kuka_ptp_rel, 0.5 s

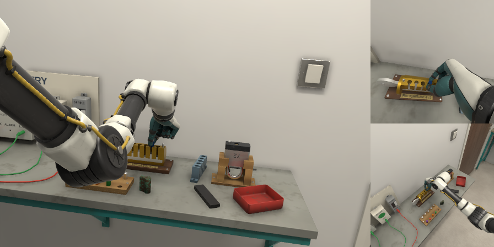R joints 29 25 76 27 -65 25, 605 -395 91, 15 32 -94, 91 -41 0, 1, tips 15 35 125, 16 58 126, 6 44 70, -10 40 61, -21 40 56. Torso joints 432. Base. Camera -321 -466 441, 96 -3 -29, -1 -100 7

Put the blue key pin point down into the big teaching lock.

PTP_REL {A1 -0.09, A2 0.23, A3 0.89, A4 0.07, A5 -0.72, A6 0.39}
GRIP(6.7)
SET_thumb({thumb_x -0.1, thumb_y -9.0, thumb_z 1.4})
SET_index({index_x -0.6, index_y 8.7, index_z 1.5})
SET_middle({middle_x 0.1, middle_y 0.1, middle_z 0.4})
